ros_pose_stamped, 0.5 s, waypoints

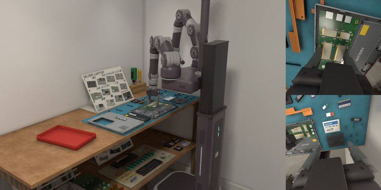R 313 -269 198, 0 0 -100, 0 -100 0, 94. L 355 -45 24, 0 0 -100, -100 1 0, 69. Base. Camera -928 1764 785, 58 -76 -30, -80 -61 0
right_pose: {position: {x: 0.3127, y: -0.2691, z: 0.1980}, orientation: {x: -1.000, y: 0.000, z: 0.000, w: 0.000}}
right_gripper: {position: 0.0940}
left_pose: {position: {x: 0.3552, y: -0.0452, z: 0.0242}, orientation: {x: 0.704, y: -0.711, z: 0.001, w: 0.000}}
left_gripper: {position: 0.0690}
base: {forward: 0.0000, left: 0.0000, turn_left: 0.000}

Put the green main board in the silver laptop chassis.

right_pose: {position: {x: 0.3141, y: -0.2696, z: 0.1976}, orientation: {x: -1.000, y: 0.000, z: 0.001, w: 0.000}}
left_pose: {position: {x: 0.3540, y: -0.0436, z: 0.0242}, orientation: {x: 0.704, y: -0.711, z: -0.001, w: 0.000}}
left_gripper: {position: 0.0840}
base: {forward: 0.0000, left: 0.0002, turn_left: 0.000}
